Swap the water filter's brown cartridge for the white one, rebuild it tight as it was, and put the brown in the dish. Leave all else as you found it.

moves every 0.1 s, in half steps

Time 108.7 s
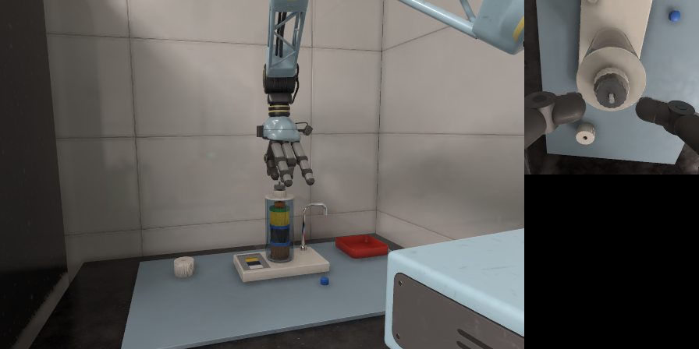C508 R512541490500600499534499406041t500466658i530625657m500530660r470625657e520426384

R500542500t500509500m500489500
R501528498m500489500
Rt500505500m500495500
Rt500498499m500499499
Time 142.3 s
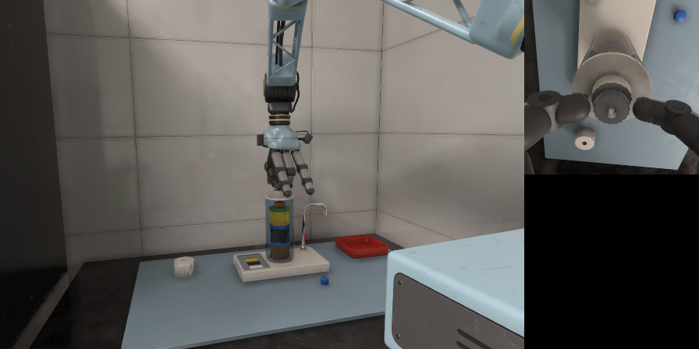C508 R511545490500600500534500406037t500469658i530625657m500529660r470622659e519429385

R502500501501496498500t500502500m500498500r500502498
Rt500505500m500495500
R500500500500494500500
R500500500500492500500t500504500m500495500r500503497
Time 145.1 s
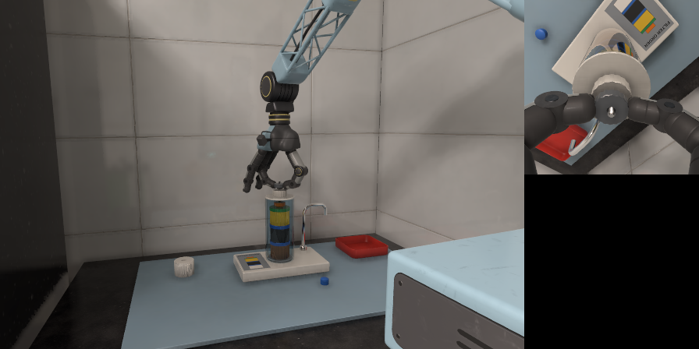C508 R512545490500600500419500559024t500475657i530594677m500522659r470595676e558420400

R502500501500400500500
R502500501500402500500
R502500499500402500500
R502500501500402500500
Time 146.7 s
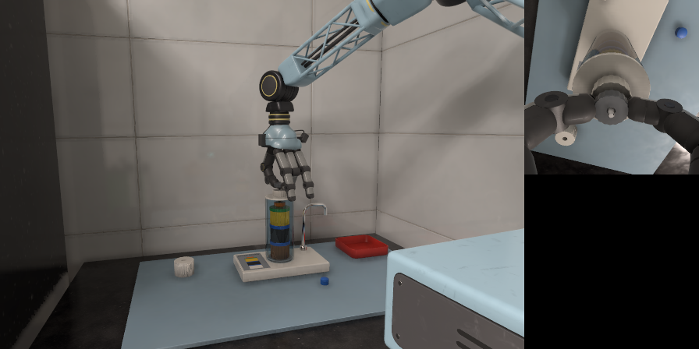C508 R512545490500600500557500418024t500475657i530594677m500522660r470595676e585431413

R500492500
R500490500
R500490500
R502492501
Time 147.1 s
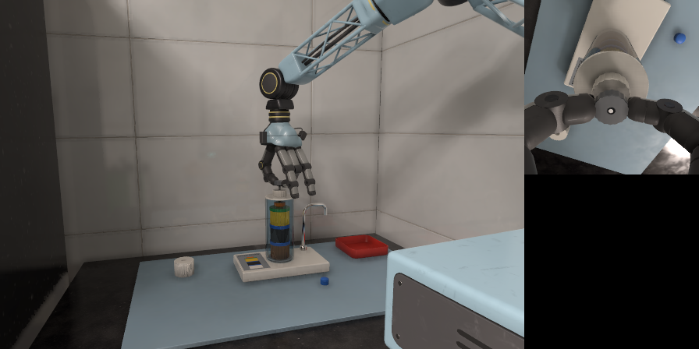C508 R512543490500600500560500420024t500475657i530594677m500522660r470595676e586431413

hold
hold
R502484501
R502468499
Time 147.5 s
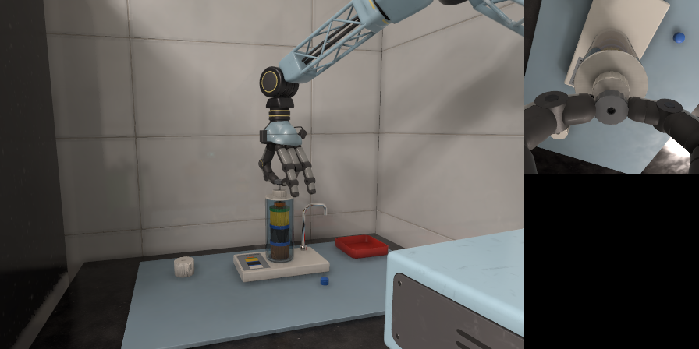C508 R512542490500600500560500420024t500475657i530594677m500522660r470595676e586430413

R505448489500504500500
R509444473498508499500
R516454448496518499500
R522476425496528499500
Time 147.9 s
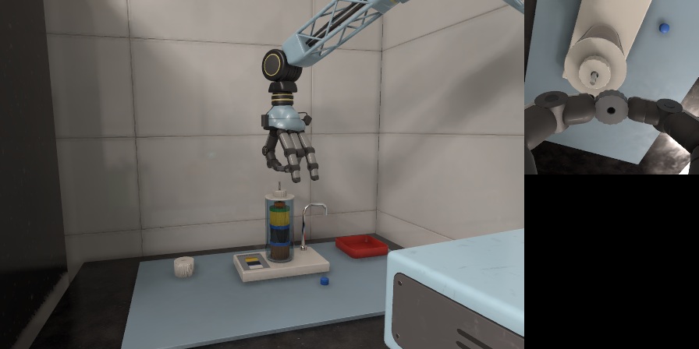C508 R514532483500600499553499415024t500475657i530594677m500522660r470595677e588423407

R527510414497540497500
R529542415495546497500
R525570422492548498500
R524586434492548498500
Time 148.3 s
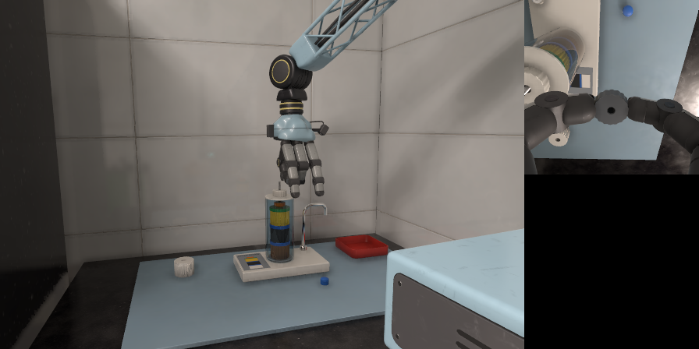C508 R519539468501600497528496404024t500475657i530594677m500522660r470595677e590414400

R519594443492550500500
R512600456492552500500
R509604467494554500500
R505608474494552500500
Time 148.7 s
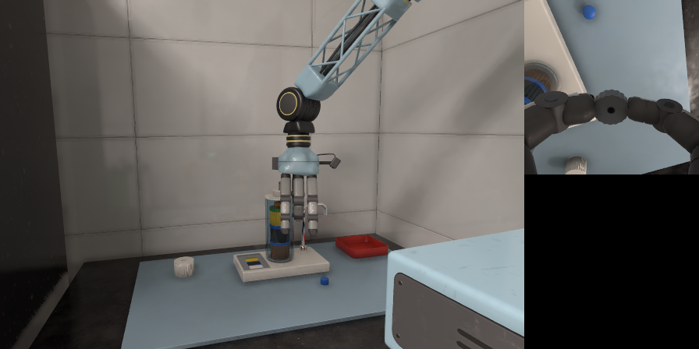C508 R522562458499600491487491401024t500475657i530594677m500522660r470595677e587417403

R504610478494552500500
R500612484493550502500
R499614487495546503500
R499612489497538503500
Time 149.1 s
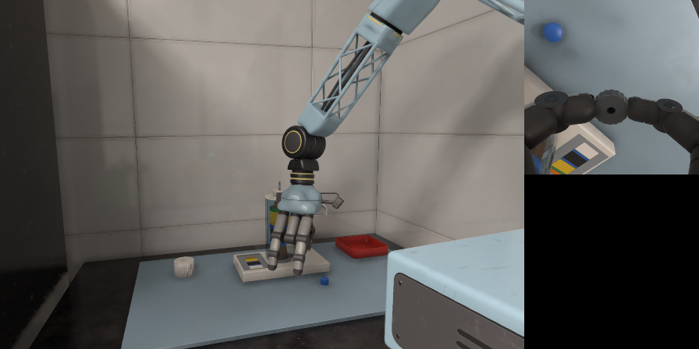C508 R522585455494599488455487412024t500475657i530594677m500522660r470595677e582427411

R500606494498526501500
R499596496499514502500
R501570498
R500542500502500501500
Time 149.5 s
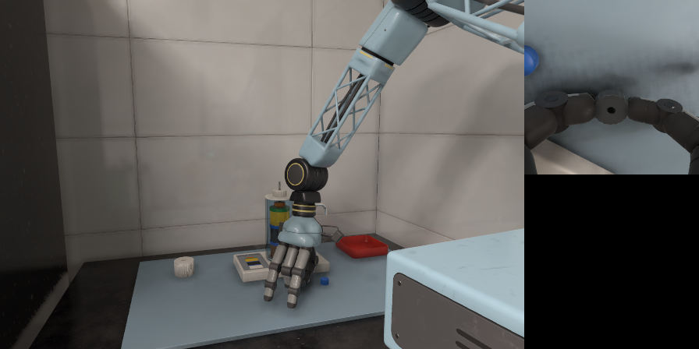C508 R522602454492599487447485417024t500475657i530594677m500522660r470595677e579439418

R499514502
hold
hold
hold
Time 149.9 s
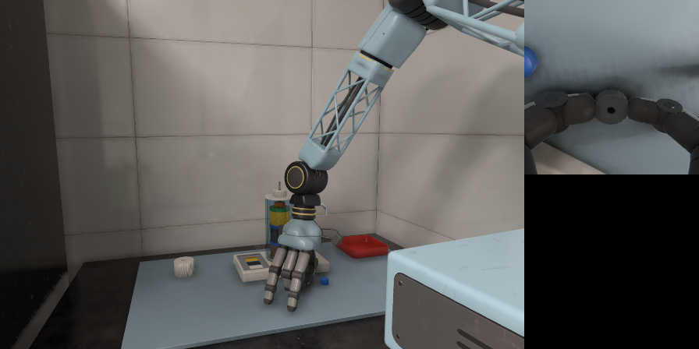C508 R522603454492599488447486416024t500475657i530594677m500522660r470595677e578440419

R501500498500502500500t500504499m500493497
Rt500501500m500499500
R500500500t500499500m500501500
hold
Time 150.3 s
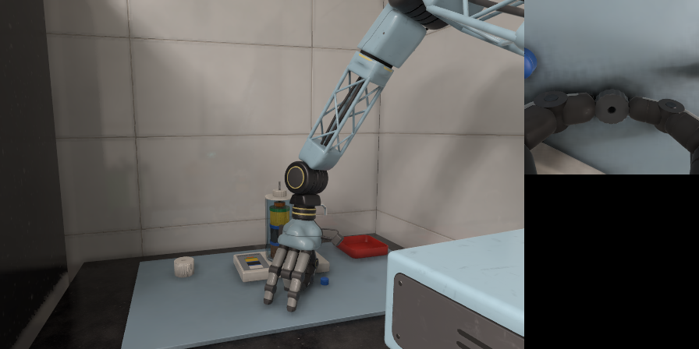C508 R522603454492599488446486417027t500474658i530594677m500524660r470595677e578440419

Rt500499499m500500499
Rt500498499m500500499
Rt500494500i500502499m500505500r500502499
Rt500490501i500516492m500510500r500516491
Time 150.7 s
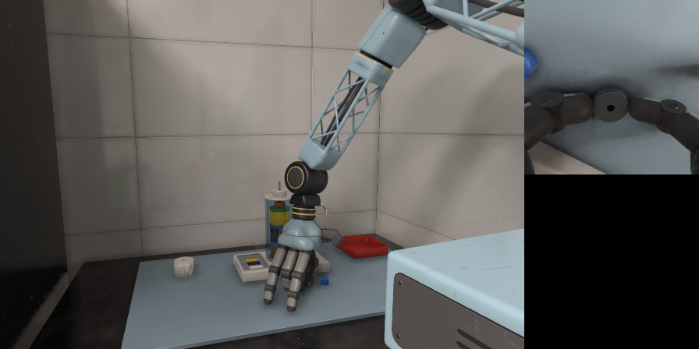C508 R522603454492599488446486417032t500471657i530595676m500526660r470596676e578440419

Rt500488504i500523487m500512502r500519489
R500496500t500486510i500522486m500511507r500519488
R500484500t500487511i500515489m500508509r500515489
R502464501t500488509i500506495r500512491
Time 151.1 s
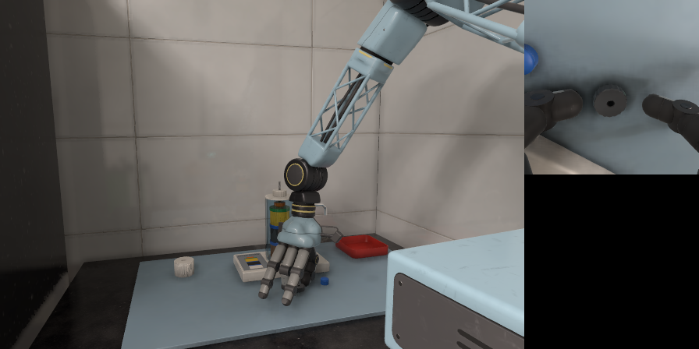C508 R521601454493599488446486417058t500459665i530620661m500540668r470618662e578439418

R503432503500502500500t500492505i500505496
R506400508t500499500i500504496r500504496
R510382517502504499500t500503499
R515382531503504497500i500503497r500501499
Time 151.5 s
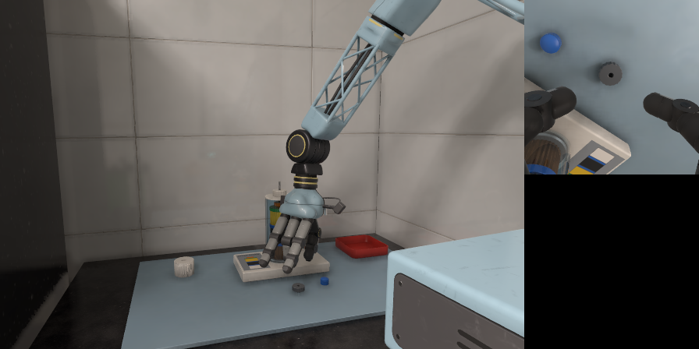C508 R523581457493599490445488418062t500455668i530621660m500540669r470621661e582428411

R514386541503506497500i500505496r500505496
R514390549503506495500r500505496
R510392556505506495500i500503497
R499396564505506495500
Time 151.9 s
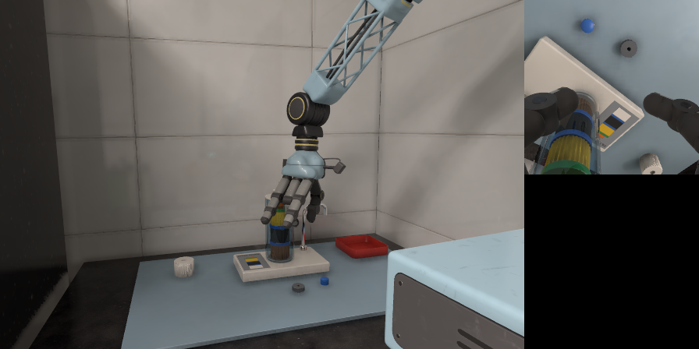C508 R525562465495600493442491419060t500457667i530625657m500540669r470625657e585417403

R487406571505506497500
R471416577503506497500
R449436582503504497500
R434456578503502497500
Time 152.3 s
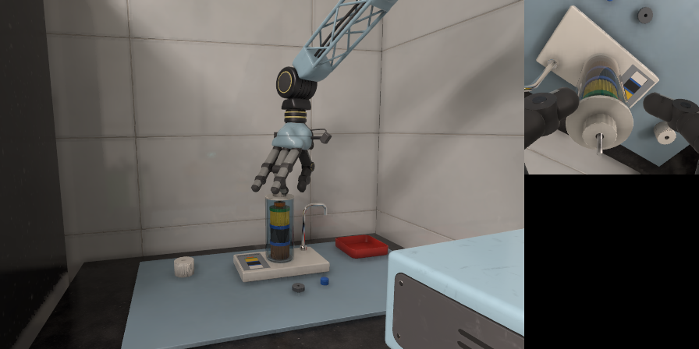C508 R519543482497600496438495421060t500457667i530625657m500540669r470624658e581417402

R440478561
R456490540
R478498519
hold
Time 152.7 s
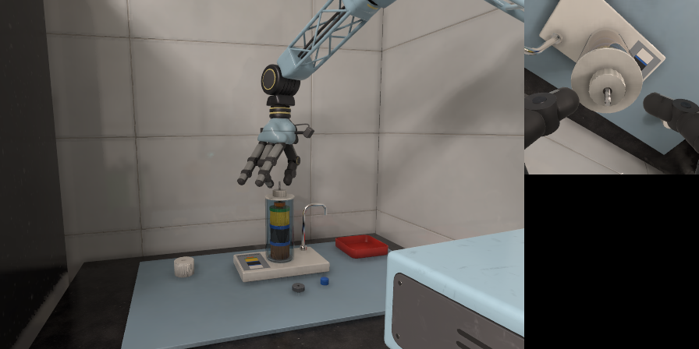C508 R511541489498600496438496422060t500457667i530625657m500540669r470624658e575423407

hold
R500500500
hold
R500508500t500503495m500497495r500501499
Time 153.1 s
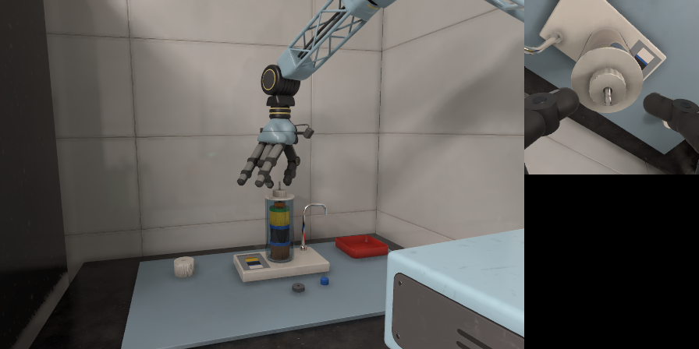C508 R511541490498600497438496421060t500457667i530625657m500540669r470624658e575423407

R502524499500502500500t500507491m500493491
R502538499t500509492m500491492
R502544501t500509495m500490495
R500534500m500490498
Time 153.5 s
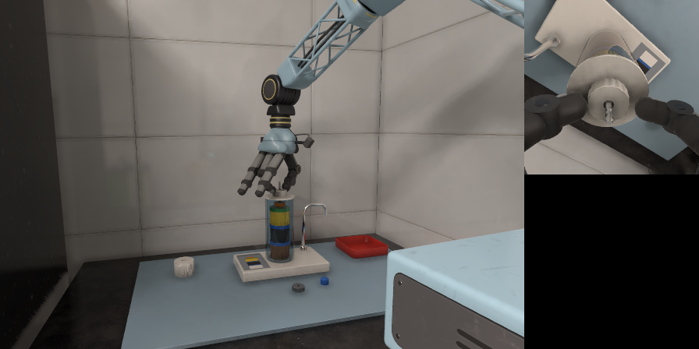C508 R511549490498600497438496422039t500467658i530625657m500530660r470623659e574426409

R500518500t500504499m500494499
Rt500493506m500499499
Rt500496506i500496504m500496498r500499500
Rt500500504i500493506m500492496r500496504
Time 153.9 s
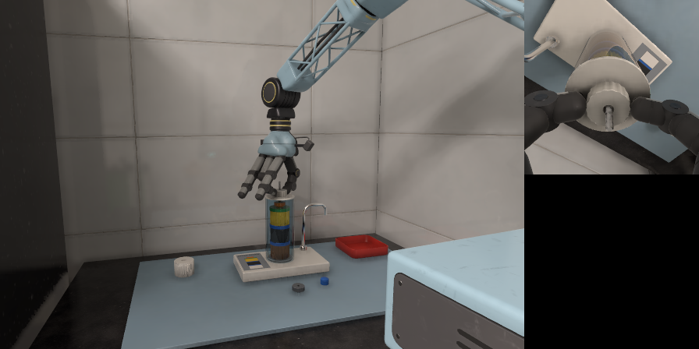C508 R511549489498600497438496422038t500465660i530625657m500527659r470622660e574427409

Rt500503502i500493506m500490496r500492506
R502504501t500504499i500492506m500489496r500492506
Rt500505496i500492506r500492506
R502502501t500508493i500492506m500487496r500492505
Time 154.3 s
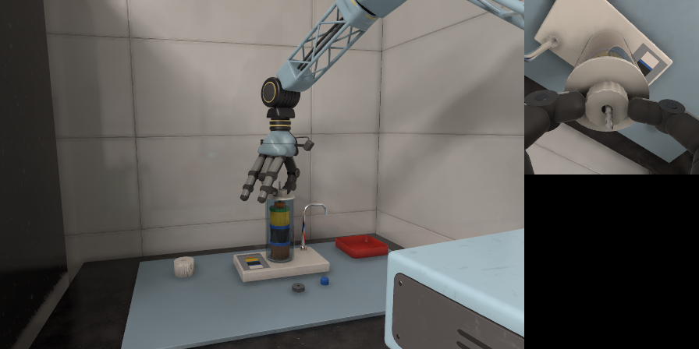C508 R511549489498600497438497422034t500466661i530615665m500524659r470613667e574426409

R500496500i500492505r500493505
R500484500t500508495i500492505m500488497r500495503
R502470501i500492505r500495503
R502468501i500492505r500499501
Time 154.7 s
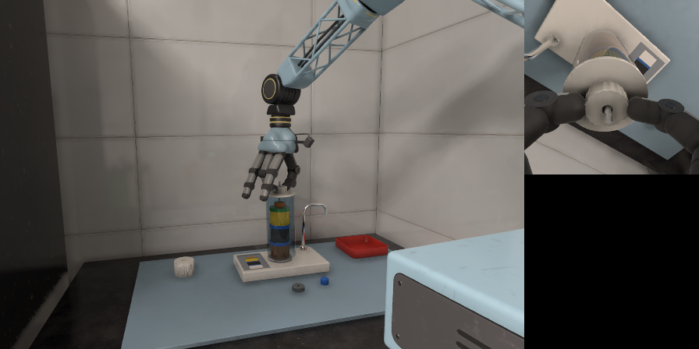C508 R511546489497600497438496422034t500466658i530605672m500523660r470604672e574426409

Rt500508497i500493504r500498501
hold
Rm500487495r500500499
Ri500498501r500499500
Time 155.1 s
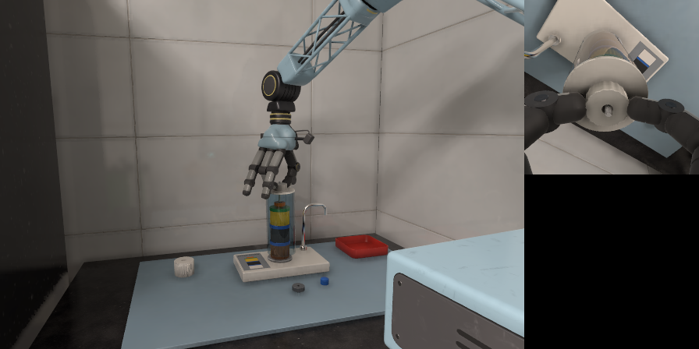C508 R511545489497600497438496422034t500466658i530599675m500523660r470603673e574425408

R500496500i500498501r500497501
R500484500m500487494r500494503
R502466501
R502436501i500499500r500495502
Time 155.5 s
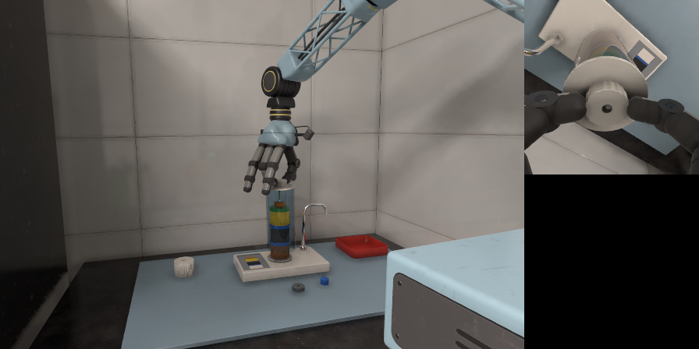C508 R511541489497600497438496422034t500466658i530598676m500523660r470598675e575424407

R502412501
R500388500
R501380498i500498501r500499501
R500374500
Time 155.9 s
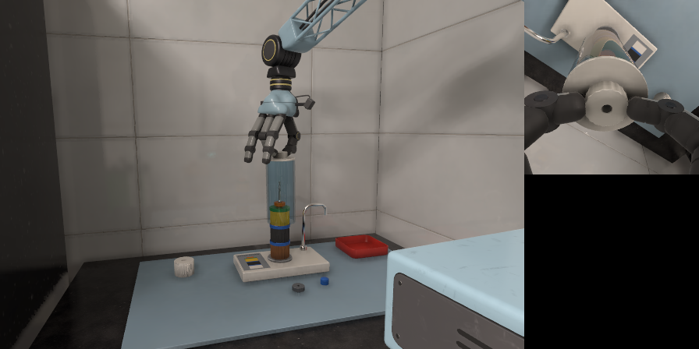C508 R511519489497600497438496422034t500466659i530596676m500523660r470596676e576417401

R500376500
R500376500
R501382498
R495398495
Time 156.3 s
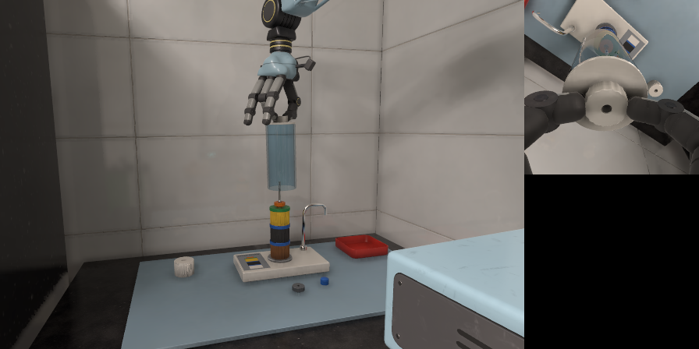C508 R511495489497600497438496422033t500466659i530595677m500523660r470595677e576411396

R489416487
R470436465
R453450442
R437472419
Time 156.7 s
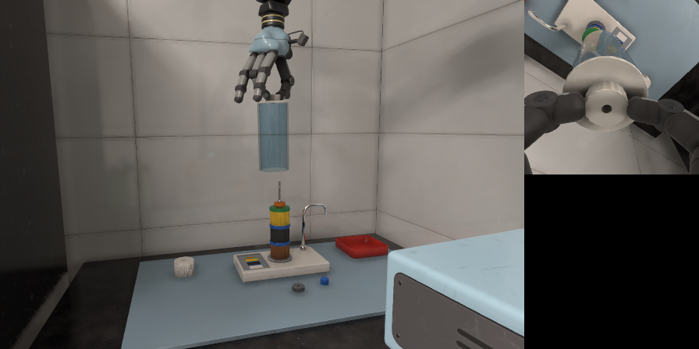C508 R505483481497600497438496422033t500466658i530595677m500523660r470595677e574406390

R429496411
R427524408498500501500
R432544414
R437558419
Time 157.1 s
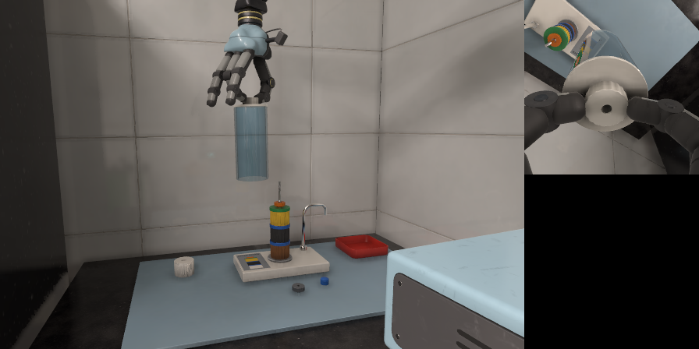C508 R490489463497600496437495422033t500466658i530595677m500523660r470595677e570401382

R440566422
R440570424498498501500
R441572424t500507498m500486494
R441572424
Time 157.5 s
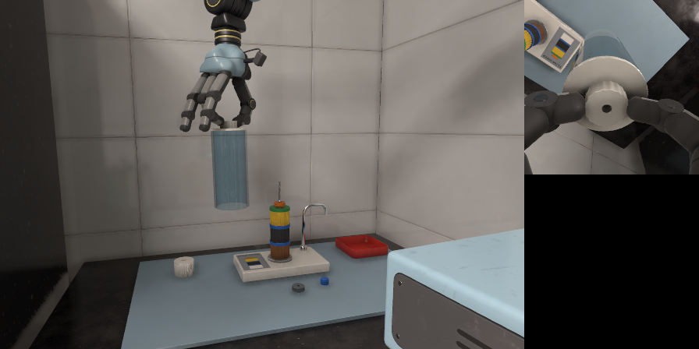C508 R478503448497600495438494422033t500466659i530595677m500523660r470595677e565400380

R441572424499500502500
R441572424
R441574426
R442576429498500501500
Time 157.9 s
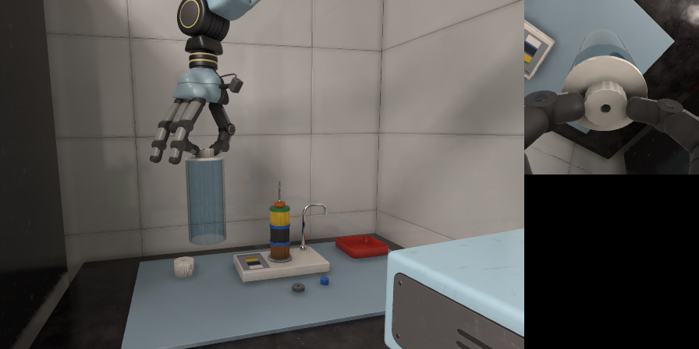C508 R466518433496600495438494422033t500465659i530595677m500522660r470595677e558401379

R444578429
R448582432
R449584435499500504500
R452590440
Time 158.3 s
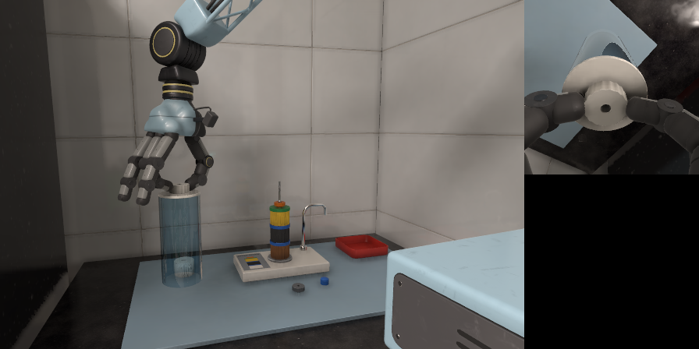C508 R455536420495600494438492422033t500465659i530595677m500522660r470595677e549406381

R458594447
R472594464
R485584477
R496560493
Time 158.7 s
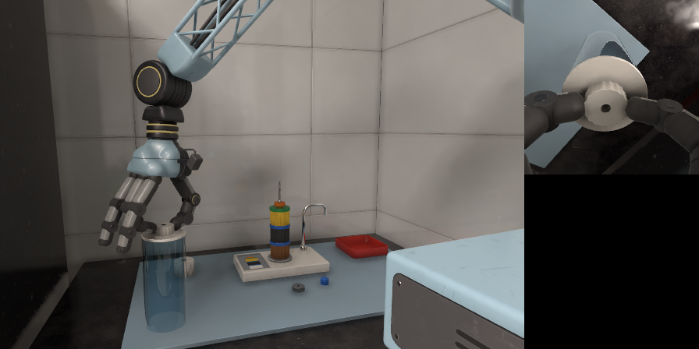C508 R450554413495600493438492422033t500465659i530595677m500522660r470595677e540413385

R499534498
R500514500
hold
hold
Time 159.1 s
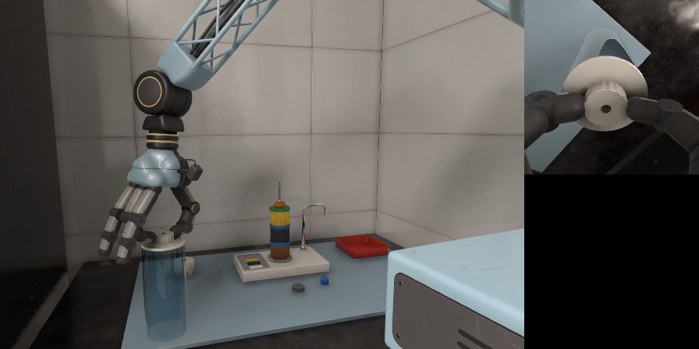C508 R450557413495600494438492422033t500466659i530595677m500522659r470595677e538415386

hold
R500498500
hold
R500500500t500507498m500487493
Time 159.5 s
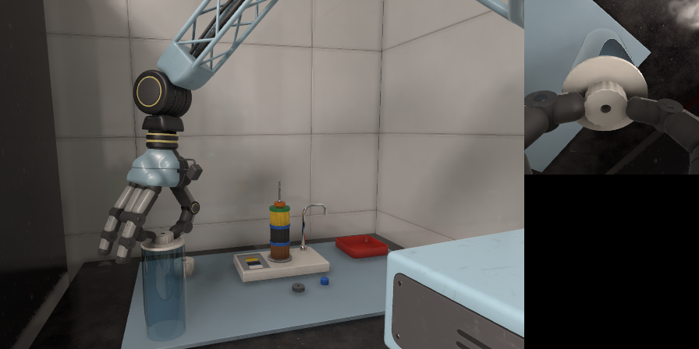C508 R450557413495600494438492422033t500466659i530595677m500522659r470595677e538415386

hold
R500498500
hold
hold
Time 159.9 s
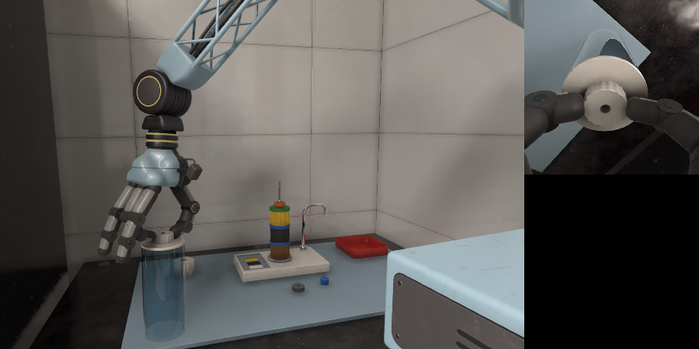C508 R450556413495600494438492422033t500465659i530595677m500522659r470595677e538415386

hold
hold
R502502501t500504499m500493497
R504504501500502500500t500501500m500499500
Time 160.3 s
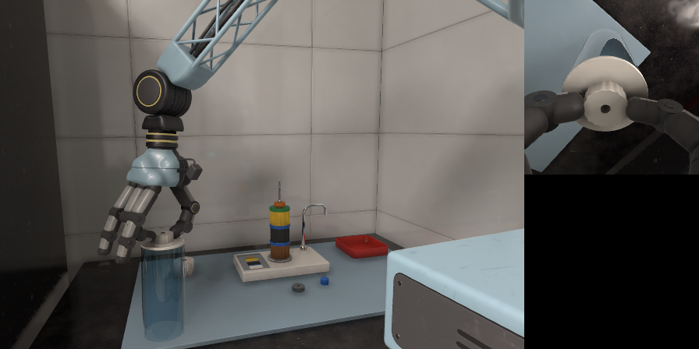C508 R450557413495600494438492422034t500465659i530595677m500522659r470595677e538415386

Rt500499501m500501500
R502504501
Rt500499502
Rt500499503m500501500
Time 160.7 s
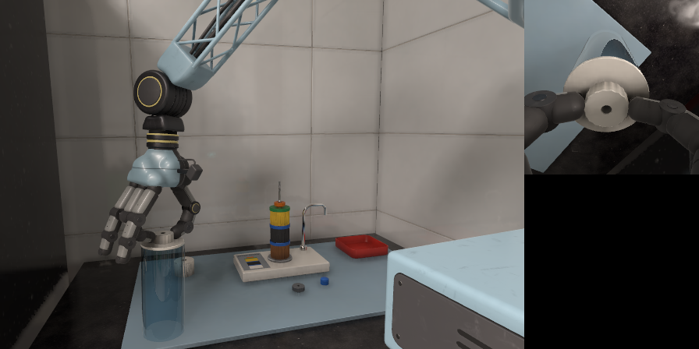C508 R450557413495600494437492423036t500465660i530595677m500524659r470595677e538415386

Rt500493510i500502499m500504500r500502499
R502502501t500491510i500516491m500511500r500515491
R502488501t500491508i500517491m500514503r500517491
R501474502t500492505i500516490m500509504r500516490
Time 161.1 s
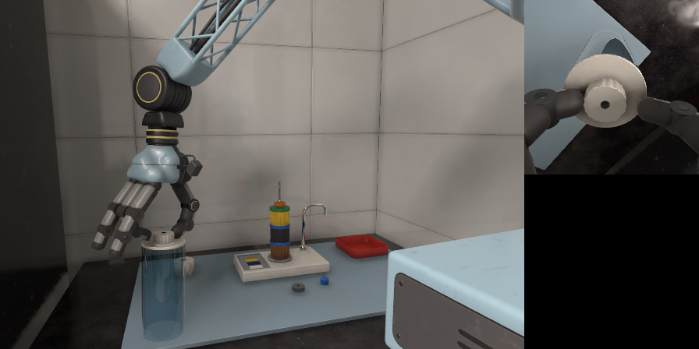C508 R450554413495600494437493423052t500460667i530609669m500536661r470610669e538414385

R506450508498504501500t500494501i500515489r500516489
R514426518500510500500t500498500i500512490m500500501r500511491
R532422544500526500500i500510492m500499500r500512490
R544434568501544498500t500501498i500506495
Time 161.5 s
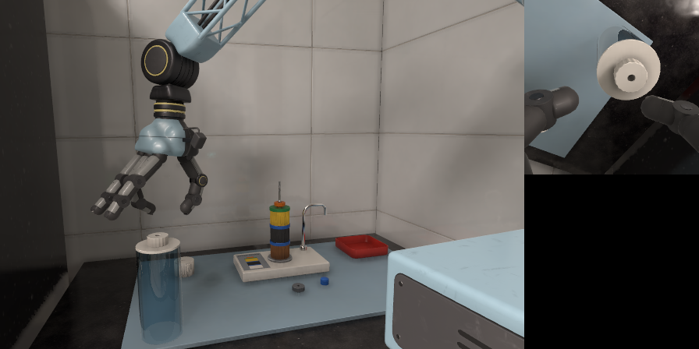C508 R454541419494600495428492431057t500457669i530622659m500537663r470622660e544409381

R556456585501560498500t500502497
R559472588501570498500t500502496
R560490586501574498500t500502496
R558502586501574496500t500502496
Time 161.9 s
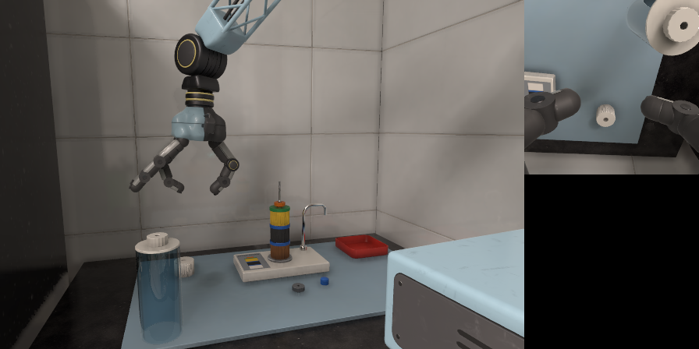C508 R466536436494600498404493472054t500460664i530624657m500537663r470624658e549405380

R556510583501574496500
R555514581501574496500t500501498
R555514581501574496500t500501498
R556516579501574496500
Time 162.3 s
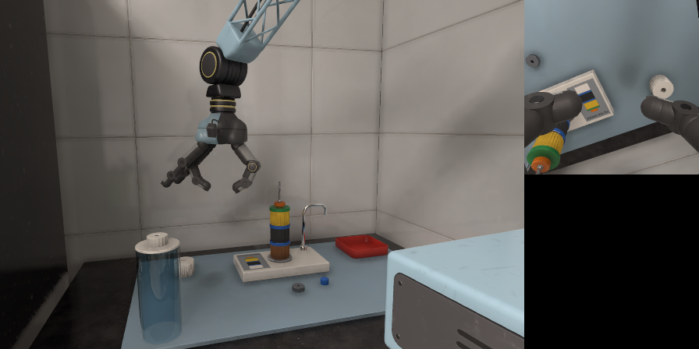C508 R477539453496600500403496524052t500461661i530624657m500537663r470624658e548407382

R555516581501574496500
R556518579499574498500
R557518579499574498500
R560520578499574498500
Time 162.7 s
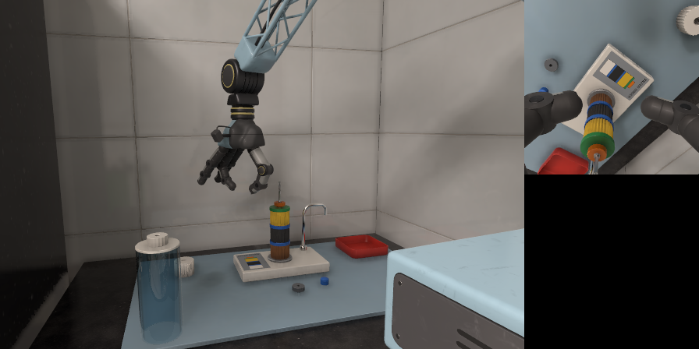C508 R488543469498600500428499569052t500461661i530624657m500537663r470624658e546412387

R564520579499572498500
R568522580501570498500
R576522578501556498500
R581522569501540498500
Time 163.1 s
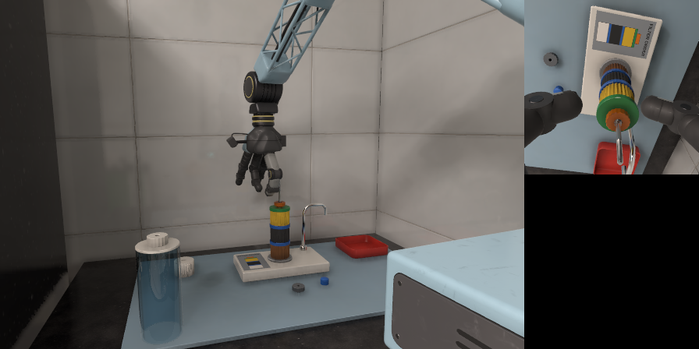C508 R502547484500600500465500594052t500461661i530624657m500537663r470624658e545418393

R569516551500522500500
R549512532
R524504512502502501500
R507502504
